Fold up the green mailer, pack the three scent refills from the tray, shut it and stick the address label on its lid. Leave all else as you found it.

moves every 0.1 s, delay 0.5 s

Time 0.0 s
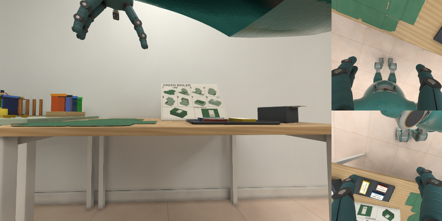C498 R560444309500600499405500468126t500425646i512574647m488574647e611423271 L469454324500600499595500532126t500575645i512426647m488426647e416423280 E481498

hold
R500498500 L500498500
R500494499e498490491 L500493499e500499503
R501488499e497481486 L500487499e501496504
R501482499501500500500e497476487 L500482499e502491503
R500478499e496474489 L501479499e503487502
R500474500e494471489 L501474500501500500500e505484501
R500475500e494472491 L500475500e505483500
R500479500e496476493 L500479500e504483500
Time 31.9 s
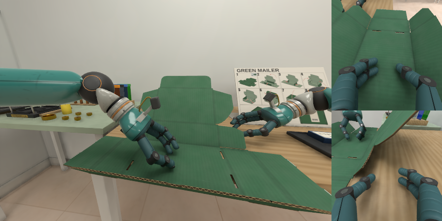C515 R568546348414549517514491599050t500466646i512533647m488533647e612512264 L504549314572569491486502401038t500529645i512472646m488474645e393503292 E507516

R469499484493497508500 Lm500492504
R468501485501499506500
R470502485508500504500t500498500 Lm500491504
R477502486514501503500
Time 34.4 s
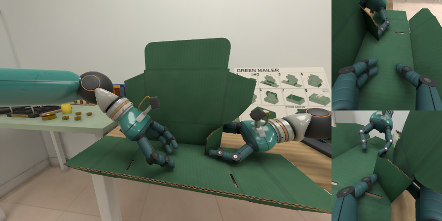C515 R534547326408533520506460591046t500470645i512537647m488529647e611530243 L504549313572569492486502401039t500529645i512472646m488473646e392503292 E507516

hold
Ri500494500 Lm500486503
R501513502 L500500502499500501500i500501500m500496502
R501515502 L500498501498500501500t500495499i500504499m500503500
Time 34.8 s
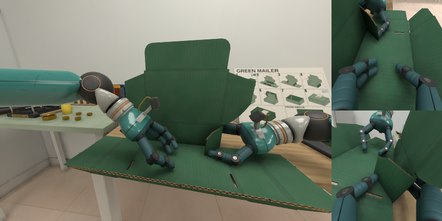C515 R534548326407531520506461592045t500472644i512538647m488530646e610531244 L504549314572569492486502401039t500529645i512472646m488472646e393503292 E507516

R501516502 L497491504499501498500t500489497i500508498m500510497
L486474507504505493500t500485496i500511497m500515496
L475461510509507488500t500503501i500498501m500500501
L471458512511508486500t500508503m500495502
L469460513511508486500
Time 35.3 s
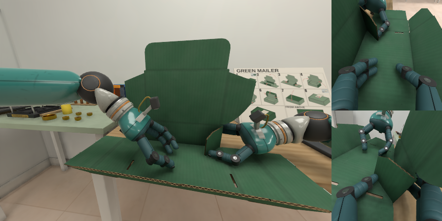C515 R534548326407531519506461592045t500472644i512539647m488531646e610531244 L503549313571570492486502401040t500529645i512472646m488470647e392502292 E507516

R501517502 L467461513511508486500
L467463514512509485500
L467464516512509485500
L470464521512509484500
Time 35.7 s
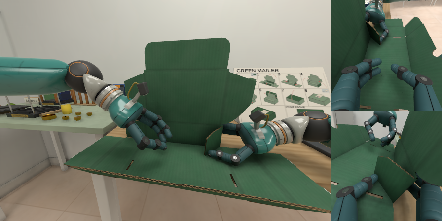C515 R534548326407531519506462592045t500472644i512538647m488531646e610531244 L498538316577563492481510402021t500518642i512480645m488480645e386499288 E507516

L476464527513509483500
L485466533513510483500
L499470539513509484500e530514530
L509478536511507487500
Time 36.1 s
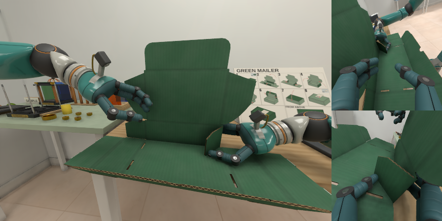C515 R534548326407531519506462592045t500472644i512538647m488531646e610531244 L484520321588546491474532409035t500527645i512474646m488474647e376496278 E507516

L508490520
L503499507501501499500
L500501502500500500500
hold
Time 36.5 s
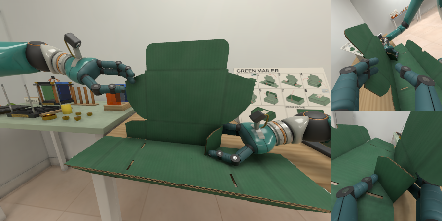C515 R534548326407531519506462592045t500473644i512538647m488531646e610531244 L474504332596525486474555421036t500527646i512474646m488474647e379502278 E507516

L504501504499500500500
L512500507498500501500
L520500508497500501500
L525501504
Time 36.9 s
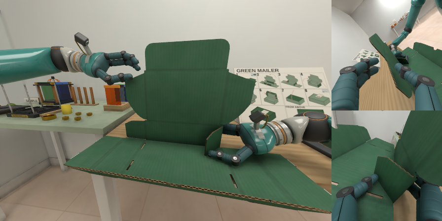C515 R534548326407531519506462592045t500472644i512538647m488531646e610531244 L476497341597515481476565428036t500527646i512474646m488474647e388505287 E507516

L528501500
L529501498
L524500499505500499500
L513498502519502496500e507504504
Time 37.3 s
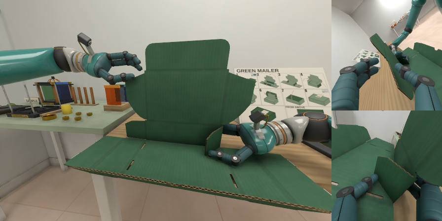C515 R534548326407531519506462592045t500472644i512538647m488531646e610531244 L478497341597515481475565428036t500527646i512474646m488474647e390505288 E507516

L504497503530505494500e506505502
L501497503534505494500
L501498504533505494500
L501499506531504494500
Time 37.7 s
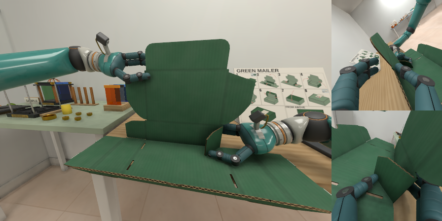C515 R534548326407531519506462592045t500472644i512538647m488531646e610531244 L490497341597515480475563427036t500527646i512474646m488474647e395506292 E507516

L502500510530504495500
L502502513529504495500t500497499
R501516500 L502504514528504495500e512503505
Rt500499501i500488499m500496500 L501505514528504495500t500496499i500503500e511502505
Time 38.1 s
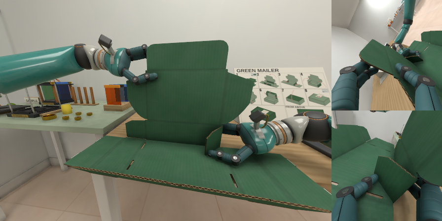C515 R534548326407531519506462592045t500472644i512539647m488531646e610531244 L493495341597515481478588457037t500528646i512474647m488474647e398509293 E507516

R501517499t500501501i500485499m500494500 L501507513529504495500i500504499e512503505
Rt500503500i500484499m500493499 L501509513529505495500i500505499
L502511513529505496500i500506499
Rt500501500 L503513513529505496500
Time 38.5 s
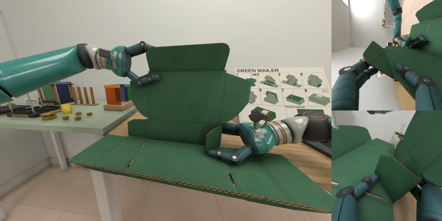C515 R534548327407530520508463593048t500472644i512542647m488532646e610531244 L494495343597515481485599500040t500529646i512472647m488474647e403512294 E507516

Rt500499501i500484499m500495499 L502514513529505495500t500501500i500505499
R500517499t500498501i500485499 L502516512528505495500
Rt500497501m500496499 L495514509523504496500i500501500
L477508503512503498500t500502500i500498500m500501499
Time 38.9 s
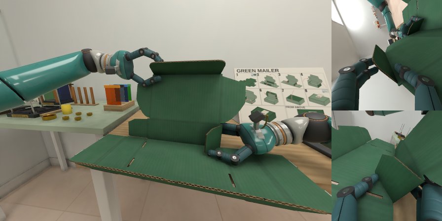C515 R534548327407530520508464593048t500473644i512544647m488532647e610531243 L495497348597514482494592539036t500525645i512471647m488474647e408514295 E507516

L461501499504501500500
Ri500486499 L455499496t500503501e473495490
L460499493496499500500t500509500i500493500m500494500
Rt500495502i500488499m500497500 L473501487486497501500t500519500i500485500m500485500
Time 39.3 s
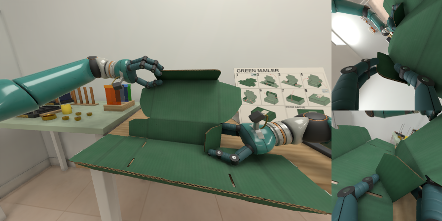C515 R534548327407530520508463593047t500474644i512545647m488532647e610531243 L495502353597514483504568574033t500525645i512476646m488473647e414516297 E507516

Rm500498500 L484503482478495503500t500529498i500477500m500478500
Rt500494502i500490500 L488504480475494503500t500537496i500474500m500474500
L488503480474493503500t500540493i500475500m500475500
L487503481475493503500t500533493i500478500m500478500e473499475
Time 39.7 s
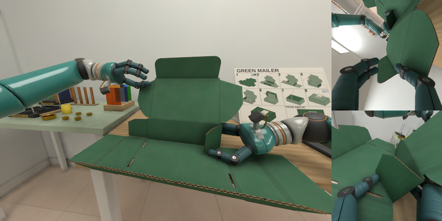C515 R534548327407531520508463593046t500475643i512543647m488532646e610531244 L481503352597514482506558581035t500527645i512475646m488474646e407516294 E507516

Rt500493502m500499500 L488503481475493503500t500512499i500485500m500485500
Ri500493499 L488504480475493503500t500496504
L488503480475494503500t500490506
L487503481475494503500t500491504
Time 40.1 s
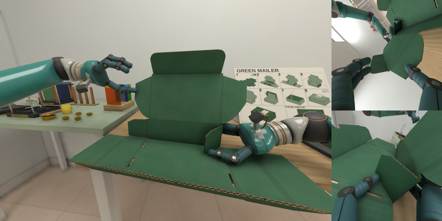C515 R534548327407531520507462592044t500475643i512542647m488532646e610531244 L472504344598514486498578562084t500555644i512453647m488453647e396518285 E507516

L487503481475493503500e477488475
R501517500 L487503481475493503500t500497501e477485474
L488503480475493503500e479483475
L488503480476494503500e480481475
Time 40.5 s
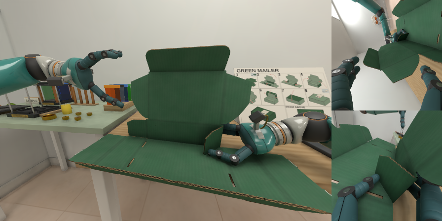C515 R534548326407531520507462592042t500476643i512539647m488531646e610531244 L466505335599515491488595528126t500581641i512431647m488431647e385517274 E507516

L488503481476494502500e481479476
L488504482475493503500e484480476
L490505482475493503500e489489477
L492506484475493503500e492492480
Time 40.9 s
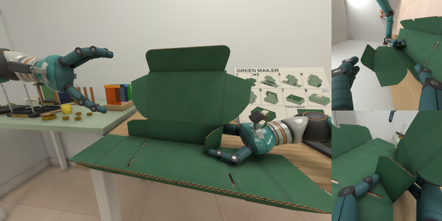C515 R534548326407531519506462592042t500476643i512539647m488531646e610531244 L460506326598518496482598489125t500572645i512430647m488430647e374512263 E507516

L495509486475494503500e492487485
L499512489475494503500e494489489
L503515492475493503500e498497493
L507518495476493503500
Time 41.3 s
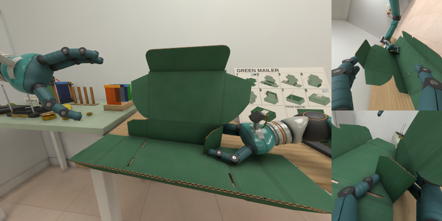C515 R534548326407531519507462592042t500476643i512539647m488531646e610531244 L455507317598522499480586452124t500572645i512430647m488430647e366503252 E507516

L509520497475493503500
L510522499475493503500
L511522499476493504500
L512522499475493504500
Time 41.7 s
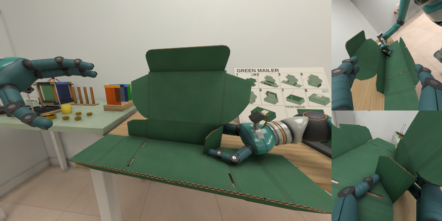C515 R534548326407531519506462592042t500476643i512539647m488531646e610531244 L452510310596526499483561422124t500572645i512430647m488430647e363499244 E507516

L510518499479494503500e500490511
L505510501489497501500
L501504501
hold
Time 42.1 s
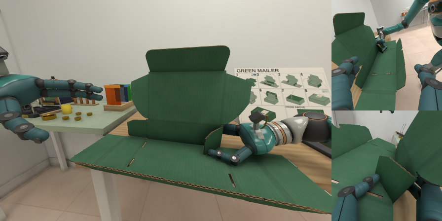C515 R534548326407531519507462592042t500476643i512539647m488531646e610531244 L456519308595531499490527404124t500572645i512430647m488430647e362496245 E507516

hold
hold
hold
L501501503
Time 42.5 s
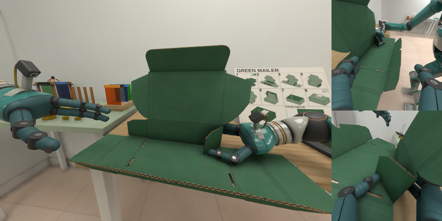C515 R534548326407531519507462592042t500476643i512539647m488531646e610531244 L459525307594534497497498400124t500572645i512430647m488430647e362492249 E507516

L501501504
hold
hold
L501515502
L502528504500501500500
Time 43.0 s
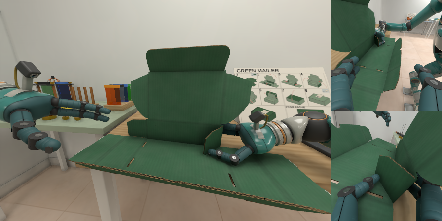C515 R534548326407531519506462592042t500476643i512539647m488531646e610531244 L459526307594534497497499400124t500572645i512430647m488430647e362492249 E507516

L503533505500502500500
L503532505
L502532505499501501500
L502531506499500501500e508516505
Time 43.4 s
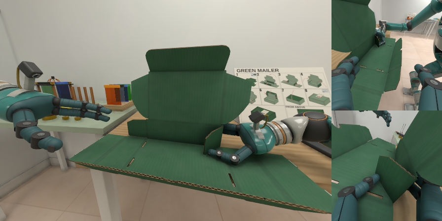C515 R534548326407531519506462592042t500476643i512539647m488531646e610531244 L460526307594534497497499400124t500572645i512430647m488430647e362493250 E507516

L501519516500493500500e504509501
L499506526500485500500
L499500531500482500500
L501498532500483500500
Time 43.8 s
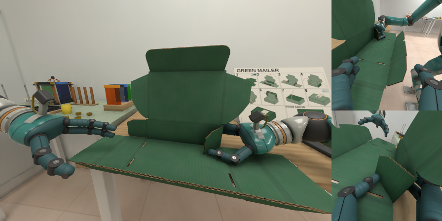C515 R534548326407531519506462592042t500476643i512539647m488531646e610531244 L461540308594534495495499400124t500572645i512430647m488430647e366503251 E507516

L505496534499486500500
L509495534499491500500
L513496530498499499500t500497501
L515498524497507500500t500496501
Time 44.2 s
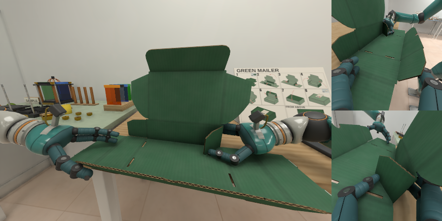C515 R534548326407531519507462592042t500476643i512539647m488531646e610531244 L461547316594534508509498400124t500572645i512430647m488430647e368507252 E507516

L514499514498513500500
L510499503499516500500e514502525
L504498488497514500500
L501497476496511501500
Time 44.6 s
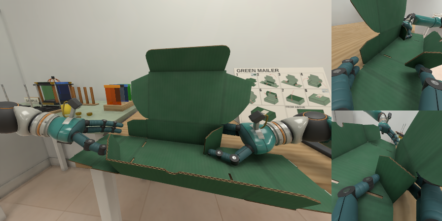C515 R534548326407531520507462592042t500476643i512539647m488531646e610531244 L464545330591534522525497403126t500573645i512430647m488430647e370508256 E507516

L503497470496509500500
L508496471495509500500
L519497480496511500500t500501500m500501500
L530499491498512500500i500501500
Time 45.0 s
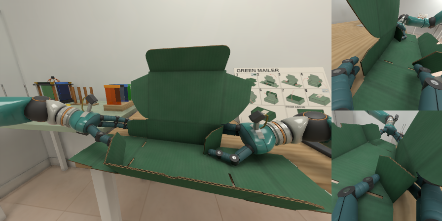C515 R534548326407531519506462592042t500476643i512539647m488531646e610531244 L469544333594534503505494400123t500570646i512430647m488430647e377511268 E507516

L536501497500510500500i500503501
L539501499503508500500i500505501
L539503499506505499500e519509517
L532504500507501498500i500502501
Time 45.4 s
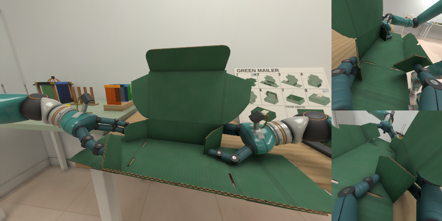C515 R534548326407531519506462592042t500476643i512539647m488531646e610531244 L471542321593534487491488401124t500570646i512428646m488429647e375509267 E507516

L503502503503500499500
L473499508497500501500i500499500
L459498511495499502500
L458500510496499501500t500501500i500498499
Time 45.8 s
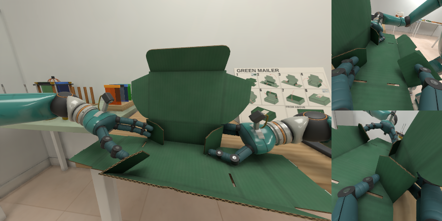C515 R534548326407531519506462592042t500476643i512539647m488531646e610531244 L485542318591535475477491403124t500571646i512431647m488430647e383513276 E507516

L463504506502497500500i500497499
L468508502508495500500
L476511498511494499500e482495475
L483511497512494499500
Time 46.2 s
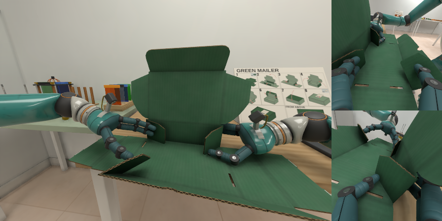C515 R534548326407531519507462592042t500476643i512539647m488531646e610531244 L483542320591535476477492403122t500571646i512433648m488430647e385513277 E507516

L490508498508496500500
hold
hold
hold
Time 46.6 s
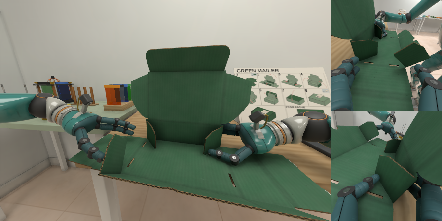C515 R534548326407531519506462592042t500476643i512539647m488531646e610531244 L467544321592536483483498402124t500572646i512430647m488430647e377510270 E507516

hold
Lt500505497i500495498m500495498
Lt500515492i500484493m500484493
Lt500524485i500474487m500474487
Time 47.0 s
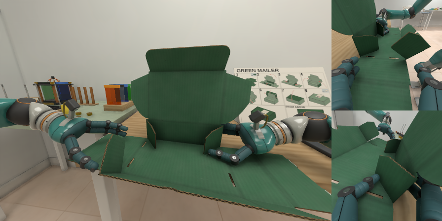C515 R534548326407531519506462592042t500476643i512539647m488531646e610531244 L463546320593537491487508401125t500572646i512430647m488430647e373509263 E507516

Lt500524483i500474484m500474484
Lt500517487i500482488m500482488
hold
hold
hold
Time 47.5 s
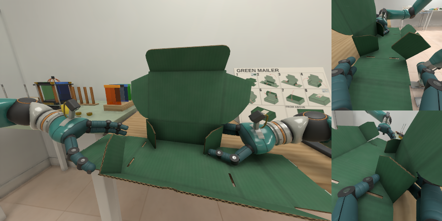C515 R534548326407531519506462592042t500476643i512539647m488531646e610531244 L464546320593537491487507401126t500581641i512420643m488420643e373509263 E507516

L509503495501497499500
L517504489502495499500
L521503489502495500500
L522502492502497500500
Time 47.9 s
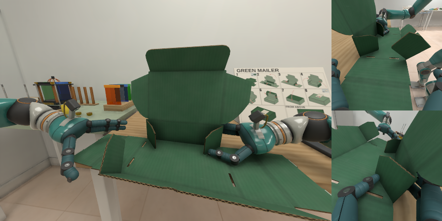C515 R534548326407531519506462592042t500476643i512539647m488531646e610531244 L464546320593537491487507401126t500601626i512398629m488398629e373509263 E507516

L523502494
L523501498
L519499507498500500500
L514498516496500500500
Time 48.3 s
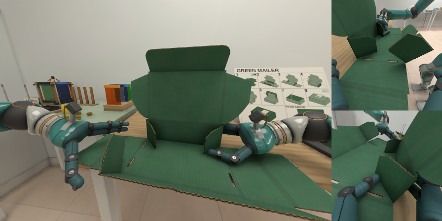C515 R534548326407531519506462592042t500476643i512539647m488531646e610531244 L468547317593536496492509401126t500602626i512397629m488397629e373510261 E507516

L510498521495500500500
L507497521495500501500
L508497514496504501500
L509499506498509500500
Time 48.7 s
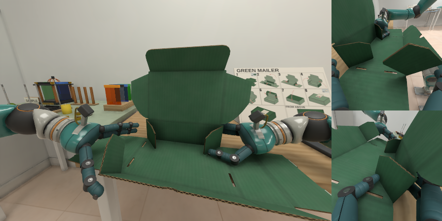C515 R534548326407531519506462592042t500476643i512539647m488531646e610531244 L478547315593536498494511401126t500602626i512397629m488397629e374512261 E507516

L511501501499511500500e514501518
L510500500499510500500i500505503m500505503
L506500501499506500500i500514508m500514508
hold
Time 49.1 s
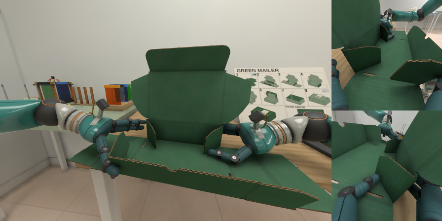C515 R534548326407531519506462592042t500476643i512539647m488531646e610531244 L482546322593537494492504400126t500603625i512397629m488397629e379514269 E507516

L500500502i500497498m500511507
L499500501m500512508
Li500498499m500505504
Lt500496503i500507504m500501500
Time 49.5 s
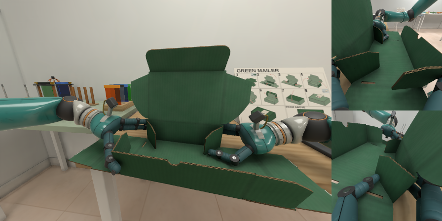C515 R534548326407531519506462592042t500476643i512539647m488531646e610531244 L486545322591536480477503403126t500603625i512401631m488401631e385515277 E507516

Lt500493505i500511506m500503500
Lt500491507i500510506m500506503
Li500506504m500507504
Lt500493506i500507504m500508505
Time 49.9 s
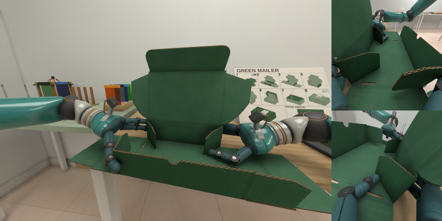C515 R534548326407531519506462592042t500476643i512539647m488531646e610531244 L486545322591536480477502403126t500603625i512401631m488412638e386515277 E507516

Lt500493505m500509505
hold
R501499502500500499500 Li500505503m500509504
R502495503501500498500 Li500505503
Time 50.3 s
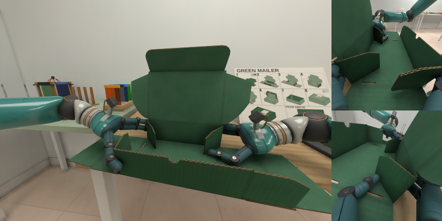C515 R534548326407531519506462592042t500476643i512539647m488531646e610531244 L485545322591536479477502403126t500599628i512408635m488412638e386515277 E507516

R501494503502500498500i500495500
hold
R500499500
Lm500505503
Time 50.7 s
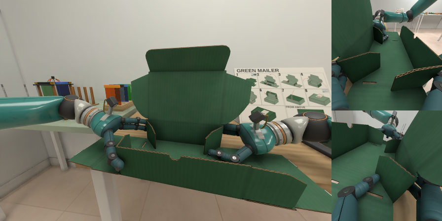C515 R534548326407531519506462592042t500475643i512539647m488531646e610531244 L485545323591536479477502403126t500596630i512411636m488415639e386514278 E507516

hold
hold
Lm500506503
Lm500507503
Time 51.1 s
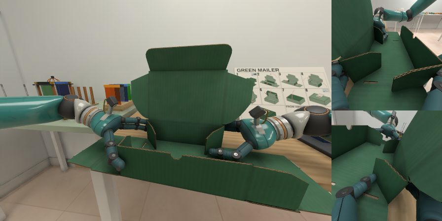C515 R534546327408533520506461592047t500468645i512534647m488531646e611530244 L486545322591536479477502403126t500595631i512414638m488418640e386514277 E507516

R500502500
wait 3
R521499496
R542496492t500498500i500501500m500502500
R551495489t500489500i500509500m500511500
R548497487498501501500t500479500i500519500m500522500
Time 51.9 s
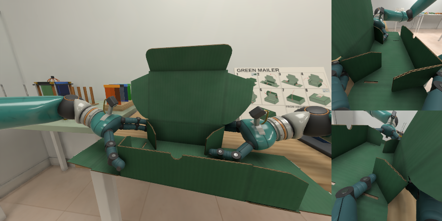C515 R534546327408533520506461592047t500468645i512534647m488531646e611530244 L485545322591536479477502403126t500595631i512414638m488418641e386514277 E507516

R541498485494503501500t500480500i500519500m500521500
R533499483489506502500e517487478
R522500484486508502500
R512500486485509502500m500502500 Lm500507503
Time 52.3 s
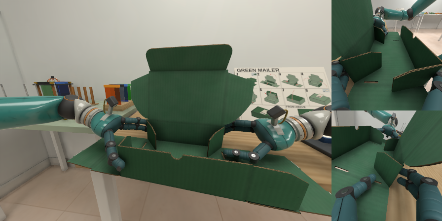C515 R546545324408533520506461592049t500467645i512534647m488532646e614528241 L486545322591536479477502403126t500595631i512414638m488418641e386514277 E507516

R507500485485509502500
R506500482485509503500
R503501470488509502500
R498502458492509501500
